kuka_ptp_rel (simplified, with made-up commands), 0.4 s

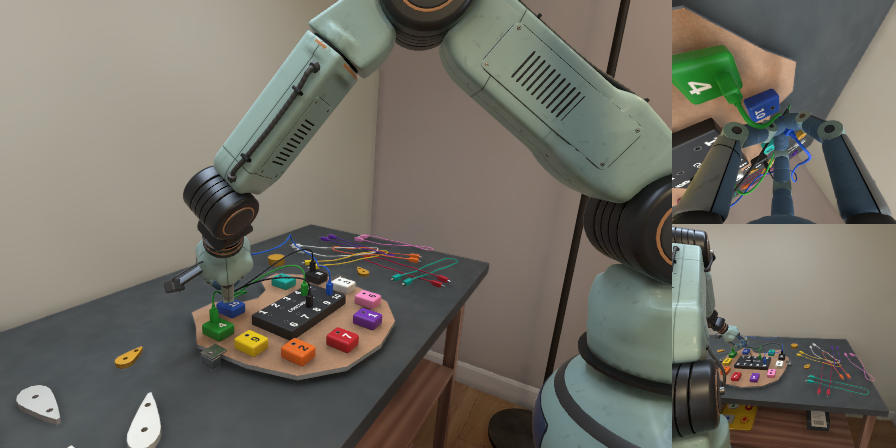R joints -27 34 98 -71 44 119, 561 131 838, 50 -42 -76, 62 -43 65, 2, tips 0 -6 143, 10 1 145, -11 2 145. Torso joints 189. Base. Camera 34 569 1143, 53 -80 -27, -83 -56 3

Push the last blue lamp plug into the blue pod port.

PTP_REL {A1 -0.16, A2 1.89, A3 0.93, A4 -5.67, A5 0.12, A6 6.61}
GRIP(12.3)
